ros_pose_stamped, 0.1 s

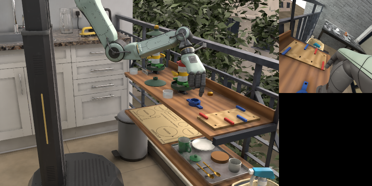R 594 -333 108, 7 1 -100, 0 -100 -1, 43, tips 19 13 149, 19 99 150, 8 53 90, -13 48 80. Base. Camera 78 -1511 570, 19 91 -36, 98 -20 1
pose: {position: {x: 0.5942, y: -0.3329, z: 0.1083}, orientation: {x: -0.999, y: 0.002, z: -0.037, w: 0.003}}
gripper: {position: 0.0435}
thumb: {thumb_x: 0.0190, thumb_y: 0.0130, thumb_z: 0.1487}
index: {index_x: 0.0192, index_y: 0.0985, index_z: 0.1503}
middle: {middle_x: 0.0081, middle_y: 0.0526, middle_z: 0.0896}
ring: {ring_x: -0.0133, ring_y: 0.0484, ring_z: 0.0798}
base: {forward: 0.0000, left: 0.0000, turn_left: 0.000}

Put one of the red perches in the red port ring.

pose: {position: {x: 0.5979, y: -0.3772, z: 0.0933}, orientation: {x: -0.999, y: -0.050, z: 0.022, w: -0.002}}
gripper: {position: 0.0437}
thumb: {thumb_x: 0.0192, thumb_y: 0.0127, thumb_z: 0.1487}
index: {index_x: 0.0193, index_y: 0.0984, index_z: 0.1503}
middle: {middle_x: 0.0074, middle_y: 0.0528, middle_z: 0.0897}
ring: {ring_x: -0.0133, ring_y: 0.0484, ring_z: 0.0799}
